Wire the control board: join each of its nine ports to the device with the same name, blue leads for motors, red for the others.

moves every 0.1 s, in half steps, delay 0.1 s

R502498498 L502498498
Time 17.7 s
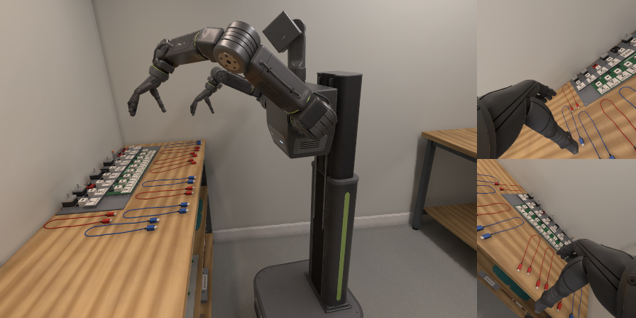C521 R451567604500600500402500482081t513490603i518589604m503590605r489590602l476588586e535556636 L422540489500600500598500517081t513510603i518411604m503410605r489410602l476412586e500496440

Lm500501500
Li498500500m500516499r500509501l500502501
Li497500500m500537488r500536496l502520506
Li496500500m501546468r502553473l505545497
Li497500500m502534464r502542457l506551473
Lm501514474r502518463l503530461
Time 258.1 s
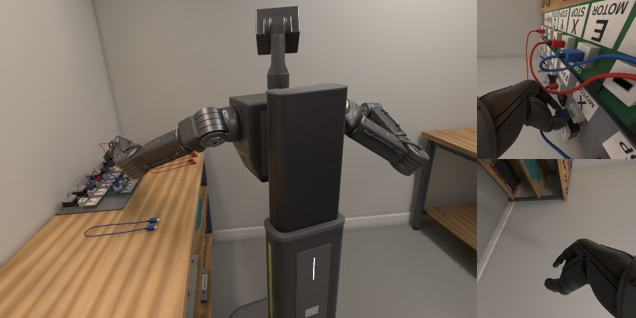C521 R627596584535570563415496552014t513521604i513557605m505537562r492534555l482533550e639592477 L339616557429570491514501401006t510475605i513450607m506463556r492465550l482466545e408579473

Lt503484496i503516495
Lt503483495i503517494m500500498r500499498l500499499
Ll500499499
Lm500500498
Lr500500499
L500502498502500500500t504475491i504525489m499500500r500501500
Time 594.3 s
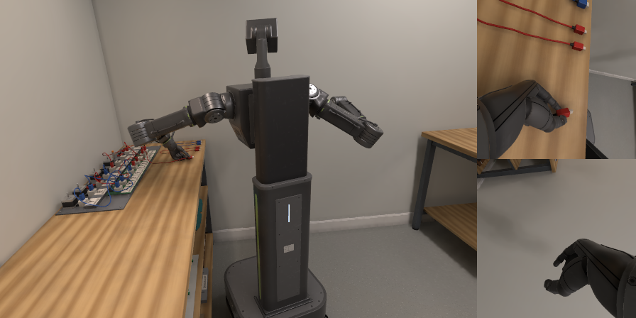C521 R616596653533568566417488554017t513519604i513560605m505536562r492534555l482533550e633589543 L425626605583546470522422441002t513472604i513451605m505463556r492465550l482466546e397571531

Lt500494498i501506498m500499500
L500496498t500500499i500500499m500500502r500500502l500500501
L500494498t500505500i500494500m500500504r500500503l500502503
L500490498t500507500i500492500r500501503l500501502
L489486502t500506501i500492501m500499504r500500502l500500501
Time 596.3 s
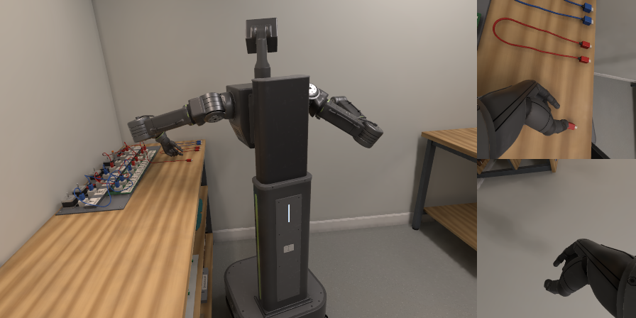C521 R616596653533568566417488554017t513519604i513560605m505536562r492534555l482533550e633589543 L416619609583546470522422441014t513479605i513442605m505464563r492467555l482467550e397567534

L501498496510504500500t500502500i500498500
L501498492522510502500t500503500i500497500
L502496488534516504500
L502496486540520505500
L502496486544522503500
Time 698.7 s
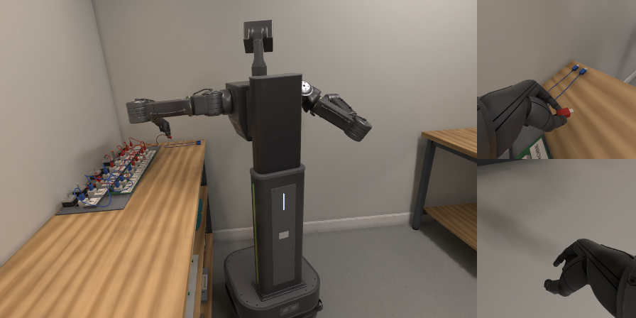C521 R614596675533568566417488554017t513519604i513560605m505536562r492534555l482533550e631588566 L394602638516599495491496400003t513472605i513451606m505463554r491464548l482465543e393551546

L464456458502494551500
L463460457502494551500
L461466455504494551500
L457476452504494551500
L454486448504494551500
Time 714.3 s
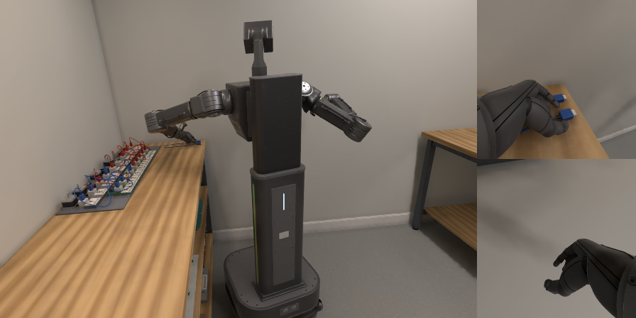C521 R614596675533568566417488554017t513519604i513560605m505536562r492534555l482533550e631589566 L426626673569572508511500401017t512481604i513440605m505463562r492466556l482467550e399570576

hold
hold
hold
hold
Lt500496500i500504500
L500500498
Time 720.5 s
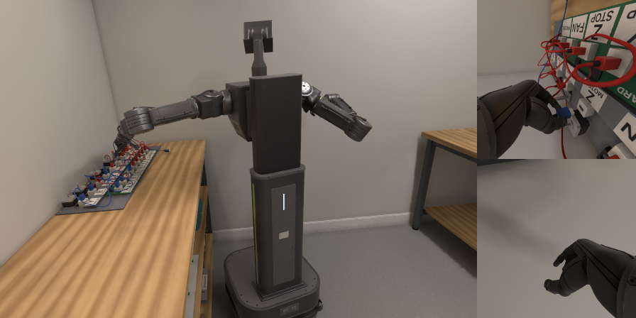C521 R614596675533568566417488554017t513519604i513560605m505536562r492534555l482533550e631589566 L336612597429571498505501400006t513474604i513448605m506462552r492464547l481465543e403554515

L502510500i500504499m500501502r500501501l501500501
Lm500501503r500501502l501501502
Lt500495499i501505499
Lm500500502r500500502
hold
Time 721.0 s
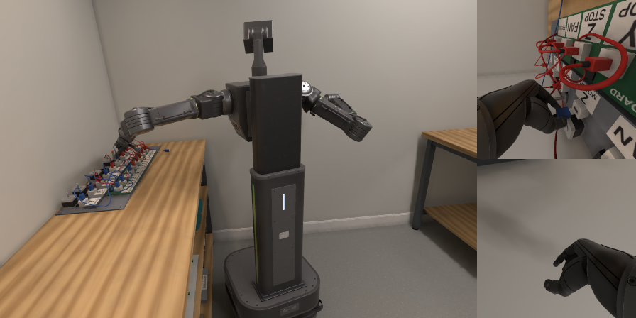C521 R614596675533568566417488554017t513519604i513560605m505536562r492534555l482533550e631589566 L336613597429571498505501400007t513474604i513447606m506463555r492465549l482466545e402555515

hold
hold
hold
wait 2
L502504500503498505500
L502506502507496509500
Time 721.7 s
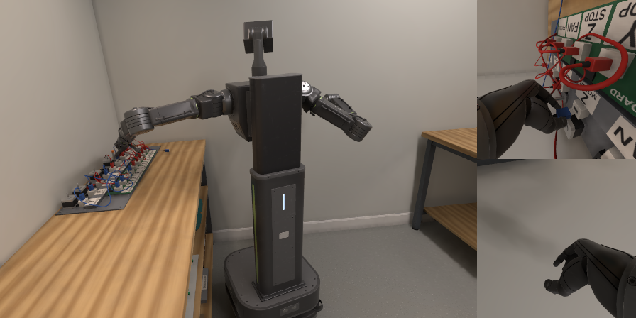C521 R614596675533568566417488554017t513519604i513560605m505536562r492534555l482533550e631589566 L336613597429571498505501400007t513475604i513448606m506463556r492465550l482466545e402555515

L502508502
L502506502
hold
hold
L500500500
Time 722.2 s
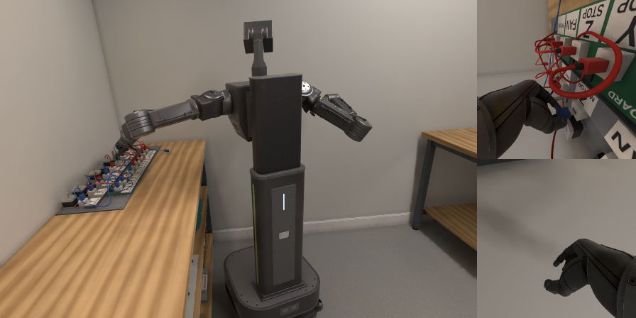C521 R614596675533568566417488554017t513519604i513560605m505536562r492534555l482533550e631589566 L336614597427568498506504400007t513475604i513448606m506463556r492465550l482466545e403557515

hold
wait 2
L502500498504498503500
L502500498505496505500
L502502498
L502502500
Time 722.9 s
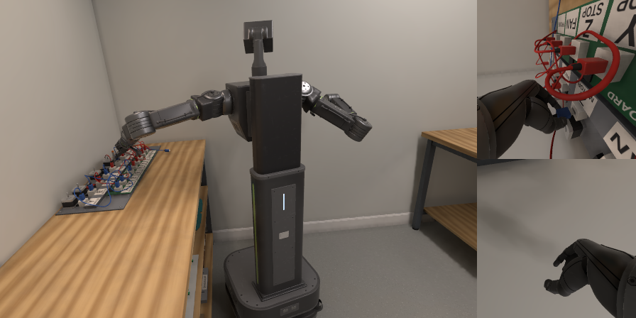C521 R614596675533568566417488554017t513519604i513560605m505536562r492534555l482533550e631589566 L336615597426567498507506400007t513475604i513448606m506463556r492465550l482466545e403558515

L502504500
hold
L500504498500506500500
L500502498500510500500
L500504498500504500500
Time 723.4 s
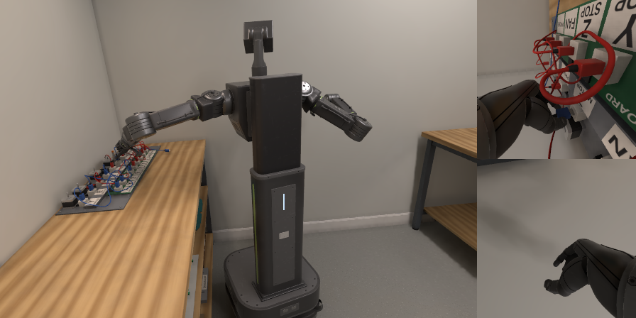C521 R614596675533568566417488554017t513519604i513560605m505536562r492534555l482533550e631589566 L336615597425566499507507400007t512475604i513448606m506463556r492465550l482466545e404559515

L500502500500494500500
L500502502500486500500t501494499i501506498l500500501
L500502502500482500500t501493499i501508498
L500502502500492500500t501492498r500500499l500500499
L500502500500502500500t502491497i501510497m500500499r500500498
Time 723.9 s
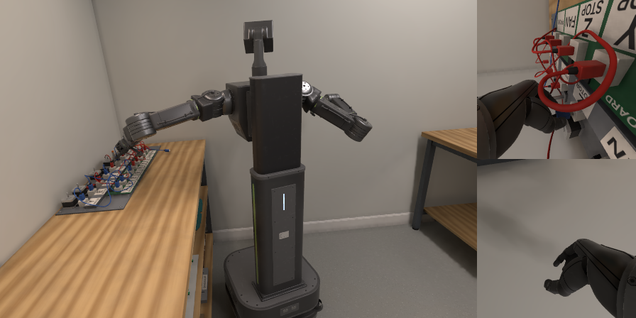C521 R614596675533568566417488554017t513519604i513560605m505536562r492534555l482533550e631589566 L336616597425566496512507401006t511474605i513448606m506463556r492465550l482466546e403560515

Lt502490497i501511497m500500498
Lt502489497i502512496r500499498l500499499
Lm500499498l500499499
Ll500499499
hold
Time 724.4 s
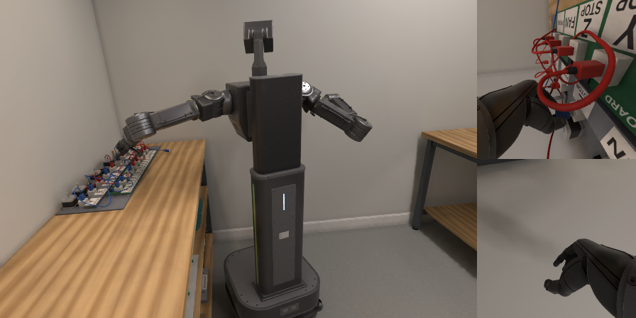C521 R614596675533568566417488554017t513519604i513560605m505536562r492534555l482533550e631589566 L336616597425566497509507401006t511474604i513448605m506462554r492464548l482465544e403560515

hold
L500502498502498500500t503480493i503520492e500498500
L500504498506498501500t505470487i506529485m500501501e500500500
L500504498506496501500t506466483i507533481m499500500
L500506498508494501500
L500506498508492501500e500506502
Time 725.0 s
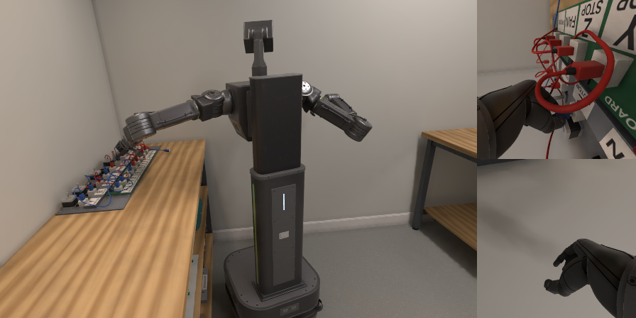C521 R614596675533568566417488554017t513519604i513560605m505536562r492534555l482533550e631588566 L336616597425566498510509401004t510473604i513449605m506463554r492464548l482465543e403559515

L498508498508492501500m500500499
L498508498508492499500t507467483i507534481r499500499
L498508498506494499500e500500500
hold
hold
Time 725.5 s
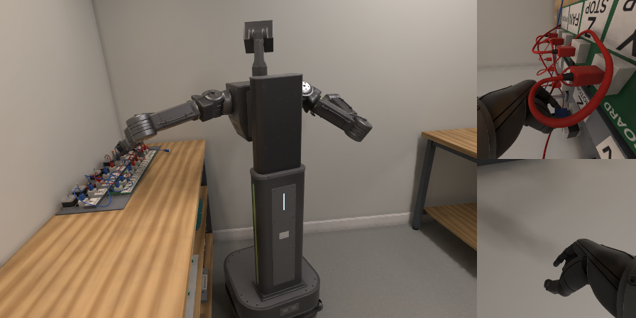C521 R614596675533568566417488554017t513519604i513560605m505536562r492534555l482533550e631589566 L336617597425566498515514402004t508471603i513448606m505462553r491464547l482465543e404561515

L497506495500498500500
hold
hold
hold
Lt515469484i507535480
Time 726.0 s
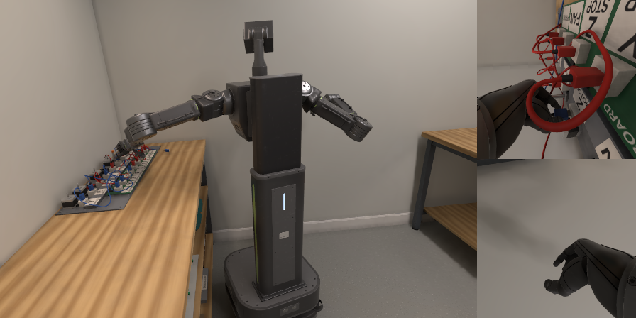C521 R614596675533568566417488554017t513519604i513560605m505536562r492534555l482533550e631589566 L336617597425566498516515402003t507471603i513448606m505462553r491464547l482465543e404561515

Lt516469484
hold
hold
hold
hold
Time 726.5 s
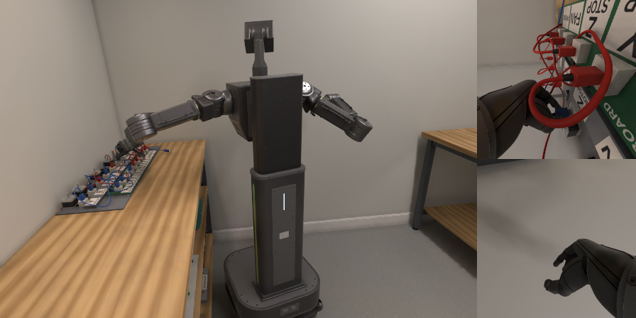C521 R614596675533568566417488554017t513519604i513560605m505536562r492534555l482533550e631589566 L337616597425566498516515402004t512472604i513448606m505462553r491464547l482465543e404560515

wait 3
L494508497499502492500
L492508499500504488500
L492508499500504488500
L494512499
Le495490507
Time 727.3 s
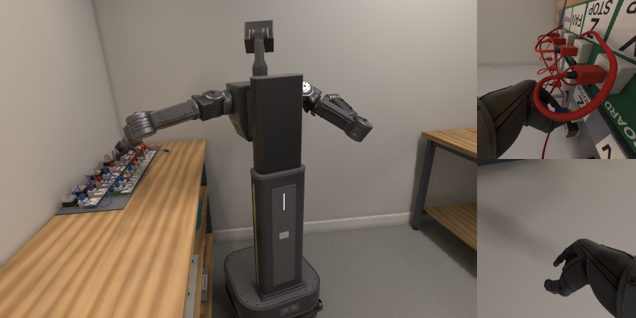C521 R614596675533568566417488554017t513519604i513560605m505536562r492534555l482533550e631589566 L336616597427569499515514402004t512472604i513448606m505462553r491464547l482465543e403559515

L494514499
L494516499
Le495494507
L494518499
L494518499
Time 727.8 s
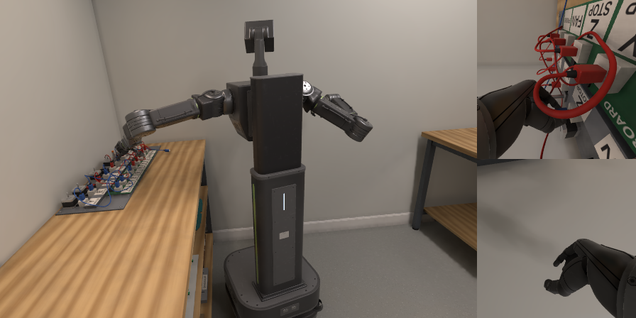C521 R615596675533568566417488554017t513519604i513560605m505536562r492534555l482533550e631588566 L336617597428569499515514402004t512472604i513448606m505462553r491464547l482465543e403557516

L494518499e494496509
L494520499e494492509
hold
hold
L494514499
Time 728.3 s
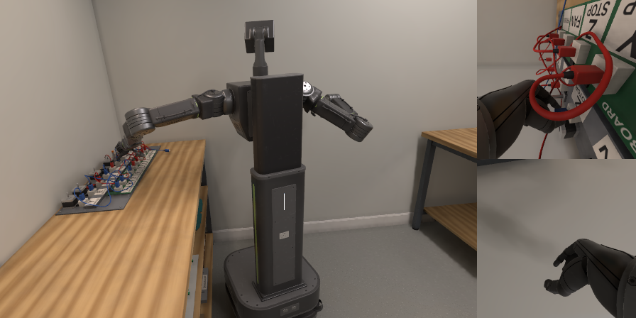C521 R615596675533568566417488554017t513519604i513560605m505536562r492534555l482533550e631588566 L336618597428569499515514402004t511472604i513448606m505462553r491464547l482465543e402556517

hold
hold
L496512499499498496500
L496514499499496496500
hold
hold
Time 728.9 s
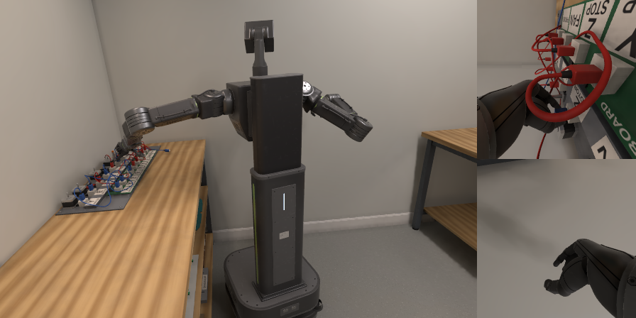C521 R614596675533568566417488554017t513519604i513560605m505536562r492534555l482533550e631588566 L336618597429570499516514402004t511472604i513448606m505462553r491464547l482465543e401555517

hold
hold
L496508497
L496502499e498490502
L496498499
L496496499
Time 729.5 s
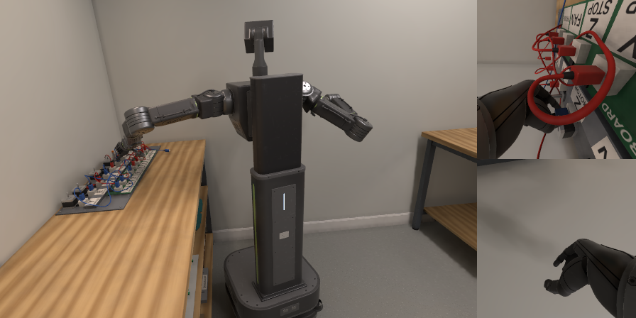C521 R614596675533568566417488554017t513519604i513560605m505536562r492534555l482533550e631589566 L336618597429570498517514402004t512472604i513448606m505462553r491464547l482465543e401554518

L498496500
hold
hold
hold
Lt504486495i503521491m500501507r501502506l500501504
Lt499509500i498492499l501502504
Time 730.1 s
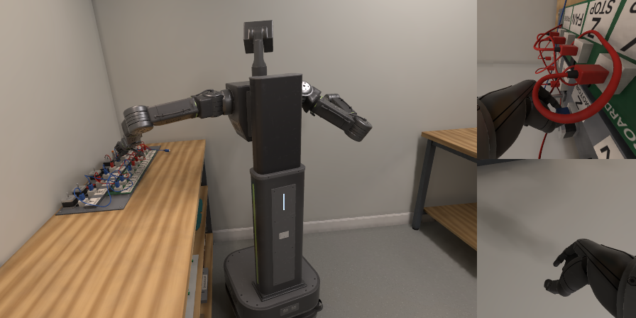C521 R614596675533568566417488554017t513519604i513560605m505536562r492534555l482533550e631589566 L336617597429571498517513402004t513472604i514448606m505462553r491464547l482465543e401554517

Lt499511500i498490499l500501503
Lt500511500i499488499r500500502
Lt500505500i499494500m500500502r500500502l500500501
Lt501500500i500500501r500500503l501501503
Lt501498501i501503501m500500502
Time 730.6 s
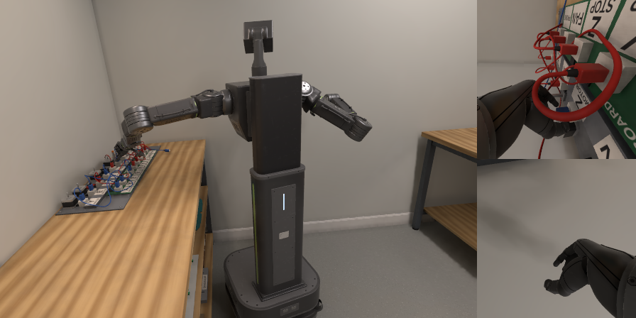C521 R614596675533568566417488554017t513519604i513560605m505536562r492534555l482533550e631588566 L336617597429571498517513402021t512484604i512437605m505463560r492466554l482467548e401554517

Lm500500502
Lt500498500
L502498498
L504494499
L522478500
L540456501
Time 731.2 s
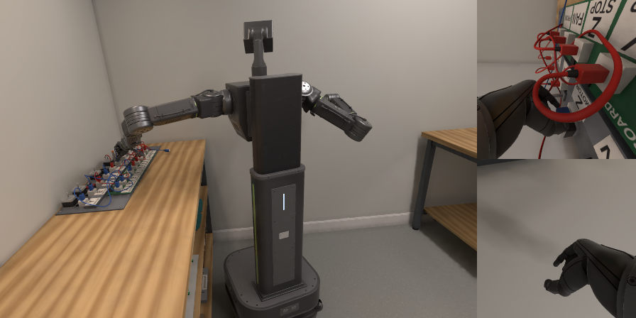C521 R614596675533568566417488554017t513519604i513560605m505536562r492534555l482533550e631589566 L336617597429571498517514402016t513481604i513440606m505464562r492466556l482467550e402553517

L558434504
L568418507
L579404511
L589394515
L607402518
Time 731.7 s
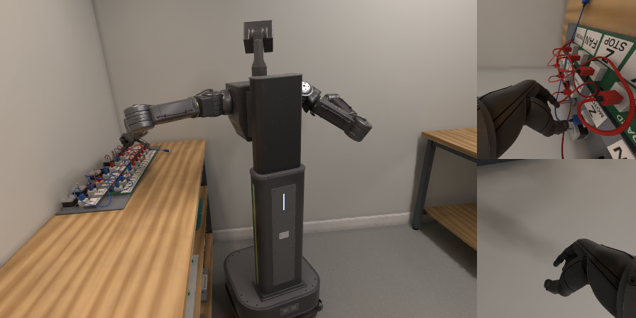C521 R614596675533568566417488554017t513519604i513560605m505536562r492534555l482533550e631589566 L346605598429571498517514402016t513481604i513440606m505464562r492466556l482467550e405551511

L622418524500500498500e513494482
L630442538499502492500e498500502
L623462551499504482500e482502523
L597480565499506471500e468502547
L564492576498508461500
